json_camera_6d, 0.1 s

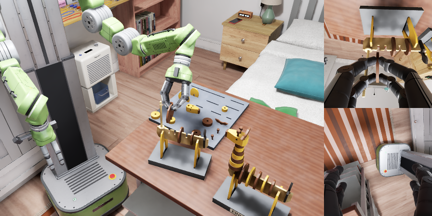R -422 155 1054, -12 66 74, -62 -63 47, 126, tips 18 -74 147, 18 74 147, -18 74 147, -18 -74 147. L 37 -5 1013, -21 98 1, 93 21 -31, 0, tips 19 6 146, 18 -9 146, -18 -8 146, -18 7 145. Base. Camera 855, -3 -79 -62
{"right": {"position": [-0.422, 0.155, 1.054], "rotation": [-0.779, 0.404, -0.479, -0.616, -0.635, 0.466], "gripper": 0.126, "thumb": [0.018, -0.074, 0.147], "index": [0.018, 0.074, 0.147], "middle": [-0.018, 0.074, 0.147], "ring": [-0.018, -0.074, 0.147]}, "left": {"position": [0.037, -0.005, 1.013], "rotation": [0.309, 0.053, 0.950, 0.927, 0.205, -0.313], "gripper": 0.000, "thumb": [0.019, 0.006, 0.146], "index": [0.018, -0.009, 0.146], "middle": [-0.018, -0.008, 0.146], "ring": [-0.018, 0.007, 0.145]}, "base": [0.000, 0.000, 0.000]}

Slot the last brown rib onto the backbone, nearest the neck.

{"right": {"position": [-0.423, 0.155, 1.054], "rotation": [-0.779, 0.404, -0.480, -0.616, -0.635, 0.465], "gripper": 0.126, "thumb": [0.018, -0.074, 0.147], "index": [0.018, 0.074, 0.147], "middle": [-0.018, 0.074, 0.147], "ring": [-0.018, -0.073, 0.147]}, "left": {"position": [0.032, 0.009, 1.011], "rotation": [0.303, 0.058, 0.951, 0.929, 0.205, -0.308], "gripper": 0.000, "thumb": [0.018, -0.019, 0.132], "index": [0.018, 0.026, 0.124], "middle": [-0.018, 0.025, 0.125], "ring": [-0.018, -0.023, 0.126]}, "base": [0.000, 0.000, 0.000]}
